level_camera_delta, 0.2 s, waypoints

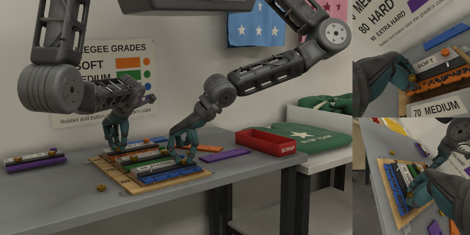R 10 336 1016, 1 100 0, -95 0 31, 16, tips 17 32 124, 24 63 125, 6 63 125, -10 40 63. L -197 336 1161, 0 100 0, 64 0 -77, 23, tips 15 -28 124, 24 -67 125, 6 -65 125, -10 -43 56. Base. Camera 1236, -1 21 98, 100 3 0

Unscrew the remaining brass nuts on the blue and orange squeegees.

R498500501499410501485t499516495i499493498m500494497r500501496 L500500501500590500508t500504500i500497500m500495500r500502509 B500500500
